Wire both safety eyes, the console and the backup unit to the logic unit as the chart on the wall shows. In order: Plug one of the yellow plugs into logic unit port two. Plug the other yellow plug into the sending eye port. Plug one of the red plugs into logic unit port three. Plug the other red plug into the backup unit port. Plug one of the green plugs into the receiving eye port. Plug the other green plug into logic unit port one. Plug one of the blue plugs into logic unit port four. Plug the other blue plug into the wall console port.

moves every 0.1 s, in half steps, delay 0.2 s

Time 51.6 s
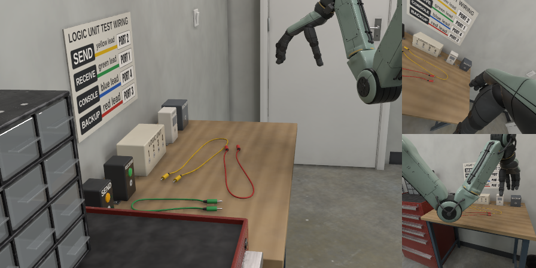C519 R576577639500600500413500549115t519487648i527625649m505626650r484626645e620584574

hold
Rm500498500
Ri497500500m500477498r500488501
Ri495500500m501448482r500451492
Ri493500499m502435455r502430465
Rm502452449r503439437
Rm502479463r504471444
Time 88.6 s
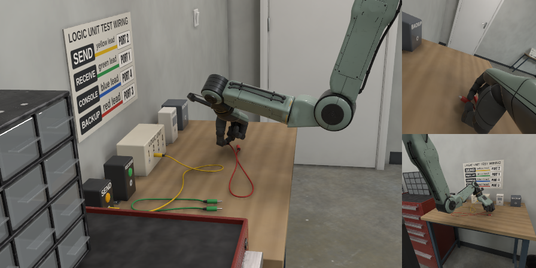C519 R514641617488599509562501578000t522542629i526566631m508554576r487551568e584594553

R445484439486474503500t504524486
R440488432486472503500i505478485
R445496437486474503500
R453504448488478502500
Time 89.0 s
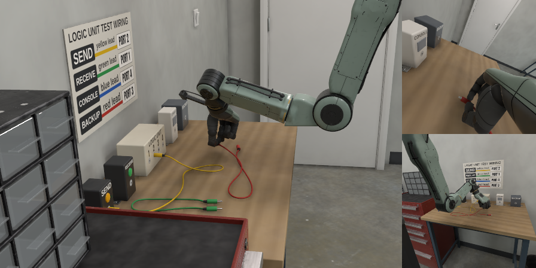C519 R502637604485599498546509588000t521542629i525567631m508553576r487552568e581593551

R466508462490486502500
R477506474494492501500
R487502486496494501500
R495502495
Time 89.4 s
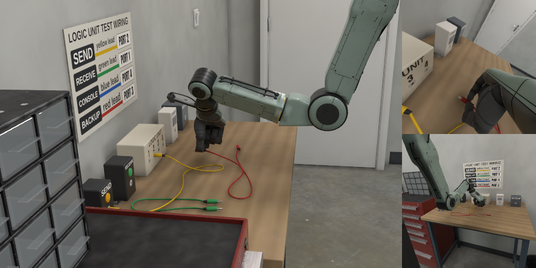C519 R494638593485598489534516593000t521542629i525566631m508553576r487552568e578593550

hold
R500500500
hold
hold
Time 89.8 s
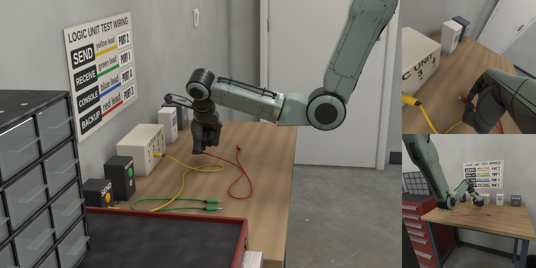C519 R492638591485598487531517593000t521542629i525566631m508553576r487552568e578592550

hold
R483498505502496502500
R465498509503492506500
R451496511503488507500
R442496515506488509500
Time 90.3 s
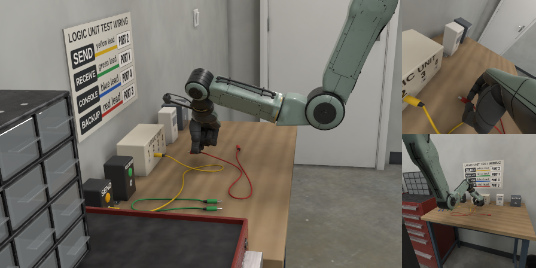C519 R489638592484598488529517594000t521542629i525566631m508553576r487552568e577592550

R438496516503490507500
R441498513503494504500
R449498512
R459498508500500502500
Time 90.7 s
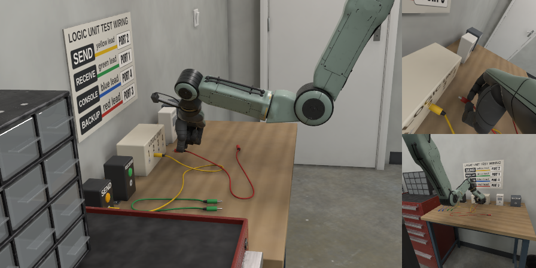C519 R476637595480597489521516597000t521542629i525566631m508553576r487552568e570589552

R473498505
R484498503
R490500502
R490498502
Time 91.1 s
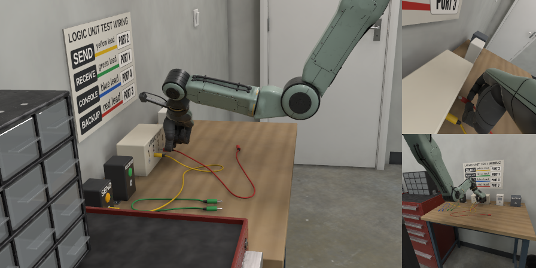C519 R468637597480597489521515597000t521542629i525566631m508553576r487552568e562586554

R490500502
R490500500
hold
Rt505522487i505478484m500501500r500500499
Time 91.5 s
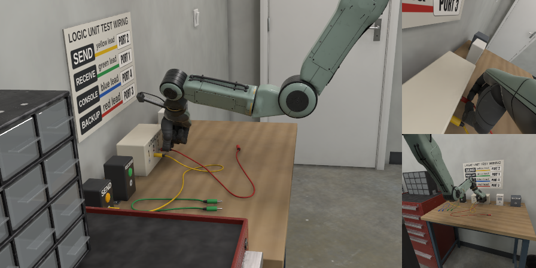C519 R467637597480597489521515597000t521543629i524567632m508553576r487552568e559584554

hold
hold
R490498502
R486498501
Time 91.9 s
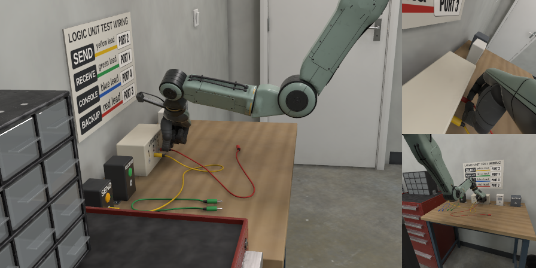C519 R466637597480597489521515597000t522543629i525566632m508554576r487552567e559584554

R482498501
R480498502
R476498503
R476498501
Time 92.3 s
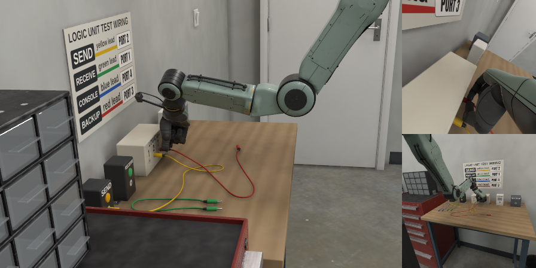C519 R466637598480597489521515597000t521544628i525567632m508554576r487552567e558584555

hold
R482496501
R490498502
R498498502
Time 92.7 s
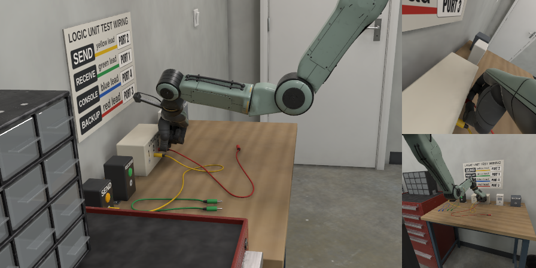C519 R464638598480597489521515597000t520544628i525567632m508554576r487552567e557583555

R502498502
R504498499
hold
hold
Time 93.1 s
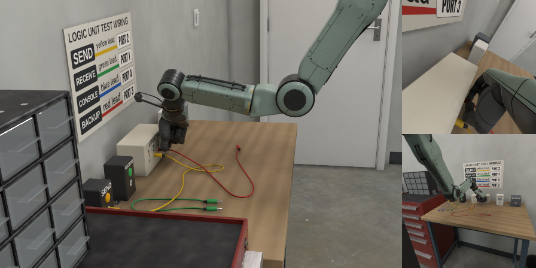C519 R465637598479597489521515597000t521544628i525566632m508554576r487552567e558584555

R500500500t503517491i504483489
R498500500t501506497i501494497
Rt500499500i501500500
Ri500501500
R498500500t500499500i500501500
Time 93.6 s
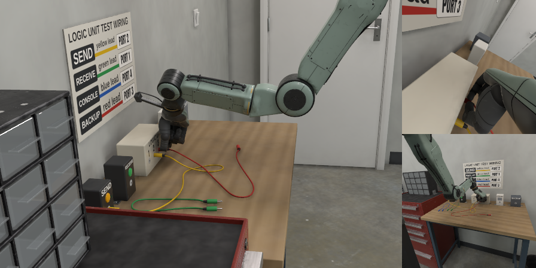C519 R465637598480597489521515597000t521543629i525567632m508554576r487552567e558584555

R502498500t501499500i500501500
R518490497t501497500i500503500
R539480492502502500500t501493500i499509499m500499504r500498504
R561472488504512499500t500491501i498511499m500498508r500497507
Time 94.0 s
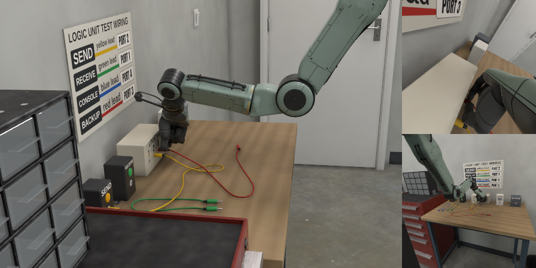C519 R466636598479597489520515597001t522541629i525568632m508554576r487552567e560584554

R578468491504522497500i499508499m500498509r500497509
R597480508506528497500t500498500m500499508r500499507
R613494525507534495500m499500506r500500505
R620504540507536493500r500500503
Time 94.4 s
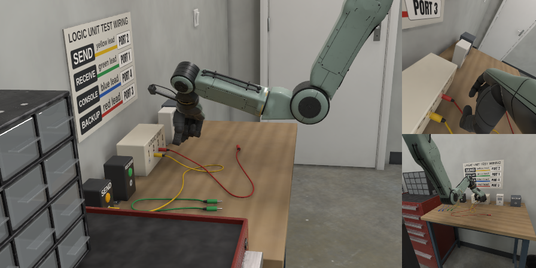C519 R480630596479598494531512594013t522533630i523579631m508552584r487549575e567588552

R619508546507536493500r500500502
R617512549507536493500
R613512545507536493500m500500501r500500501
R597518538507532493500
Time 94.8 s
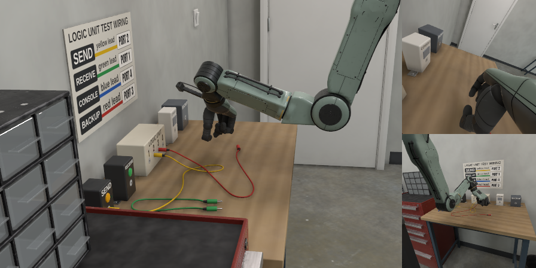C519 R509632607483598505558506581013t522534629i524579631m507552589r487549579e584594551

R575526532505526493500
R549530521503516495500
R527530511503508495500
R509520504502504498500
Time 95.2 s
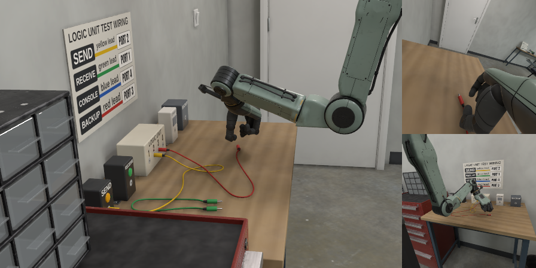C519 R526637614488599511572501569013t522534629i524579631m507552590r487549580e592596550

R504510501
hold
hold
hold
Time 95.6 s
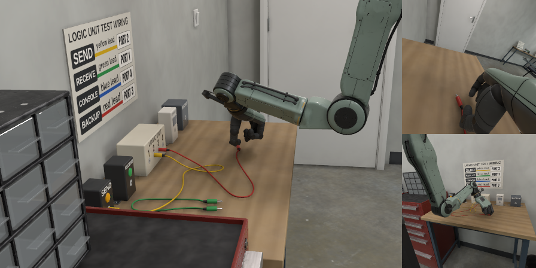C519 R527639614489599512573500568013t522534629i524579631m507552590r487549580e593596550

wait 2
R494502503500506500500i499499500
R491506508500512500500t500504498i500495498m500500499r500500499
R490512510500514500500t500501500i500498500m500501500r500499500
R488516511500516500500t501503499i501497499m500500499r500500499
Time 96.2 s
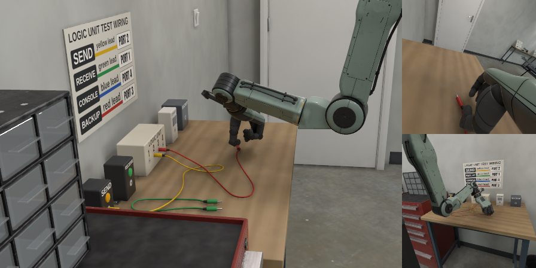C519 R527640615489599512575500566012t522534629i523579631m508552590r487549580e592596550

R490518510500514500500t501507498i501493498m500500497r500500497
R495520507500510500500t500499500i500499500m500500501r500501500
R496520503t499498501i499502501r500500501
R498516500t499496502
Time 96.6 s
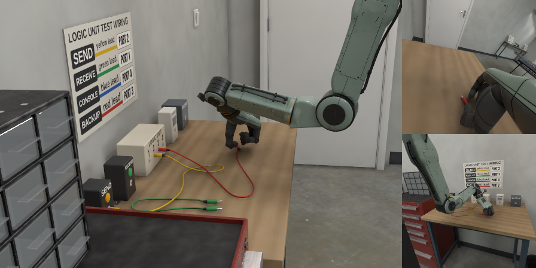C519 R525644617491599513582500557003t523540627i524572629m508552587r487549578e585594553

R500510500
hold
hold
hold
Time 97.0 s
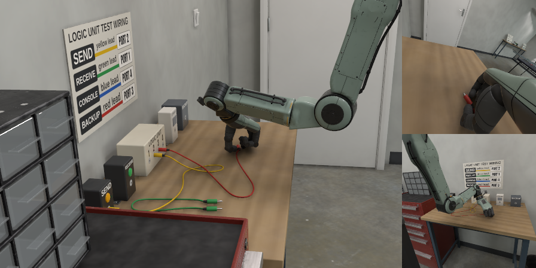C519 R524647617491599514583500556009t522536629i523576630m508552590r487548579e585594554

R500498500
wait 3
Rt500504500i500497500
Rt500505500i500495500
hold
Ri500495500
